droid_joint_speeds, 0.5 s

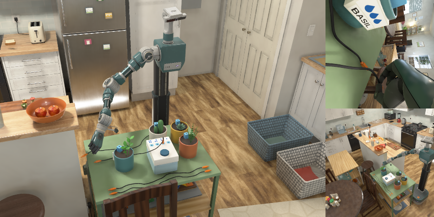R joints 9 56 -9 65 21 -36 -1, 498 -666 59, -6 -60 -80, 100 -10 0, 0, tips 18 38 106, 19 52 108, 7 45 63, -10 42 56, -22 42 51. Torso joints 845. Base. Camera 2091 -749 1374, -80 28 -54, 32 95 2

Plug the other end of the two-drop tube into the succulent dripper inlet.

[-0.17, -0.12, 0.10, -0.04, -0.21, 0.05, 0.24, 1.00, 0.000, -0.004, 0.004, 0.000, 0.004, 0.002, 0.000, 0.000, 0.000, 0.000, 0.000, 0.000, -0.001, 0.000, -0.002, 0.000, 0.000, 0.000, 0.000]
